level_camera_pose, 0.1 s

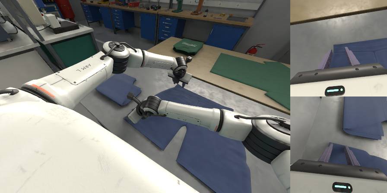R -88 510 304, -45 82 35, 61 0 79, 50. L 248 471 531, 32 85 42, 79 0 -61, 54. Base. Head 31 49. Camera 532, 0 75 66, 100 0 0
R478628326455582535561500579050 L562618383532585542579500439054 B500500500 E500500

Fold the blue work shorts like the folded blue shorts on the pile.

R478629326
